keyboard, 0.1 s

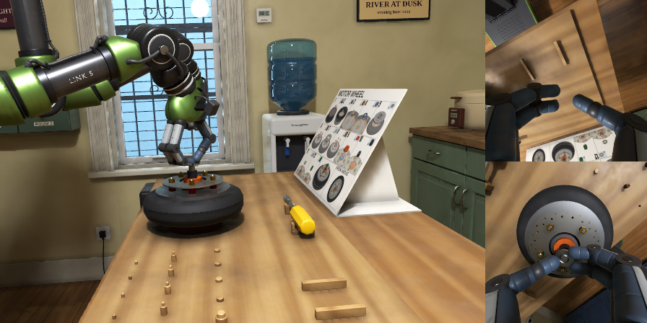R -109 148 781, 0 100 0, -62 0 -78, 11, tips 0 -17 129, 12 11 131, -12 12 130. L -139 116 1153, 0 100 0, 42 0 91, 16, tips 0 17 129, 12 -16 131, -12 -16 131. Base. Camera 284, -1 18 98, 100 4 0

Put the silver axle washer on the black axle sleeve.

R> f3 x11
